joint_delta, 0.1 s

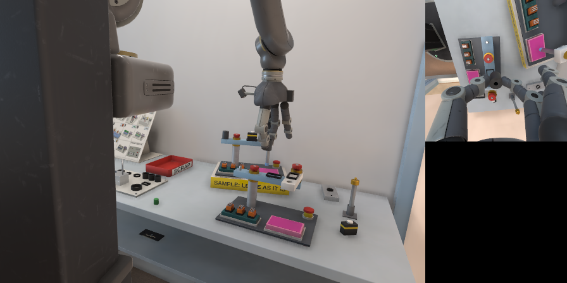R joints 36 33 2 117 -8 31 -22, 465 -277 225, 5 -2 -100, 94 -34 6, 19, tips 0 -23 175, 30 95 176, 0 19 177, -30 107 171. Torso joints 915. Base. Camera -338 -290 385, 95 22 -21, 23 -97 4

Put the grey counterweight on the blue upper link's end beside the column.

R443496498544512457558486t500520492i500500500m500470486r500500500 B500500500
